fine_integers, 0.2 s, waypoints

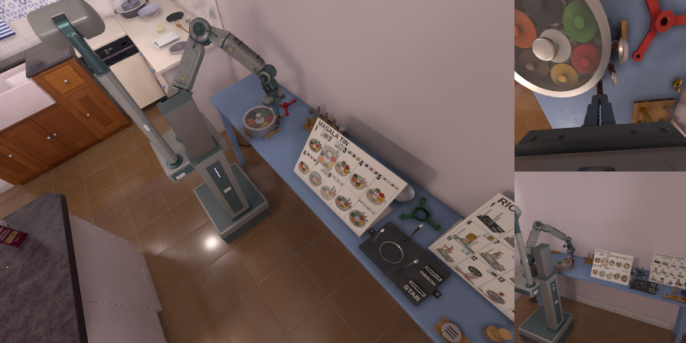R -171 -444 106, -17 0 -99, -1 -100 0, 3. Base. Camera -1002 56 993, 54 -19 -82, -55 -82 -18
-17078,-44413,10564,31300,-157,-2618,321,0,0,0

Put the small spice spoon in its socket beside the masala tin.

-17082,-44424,9051,31299,-162,-2608,16,-2,-3,0
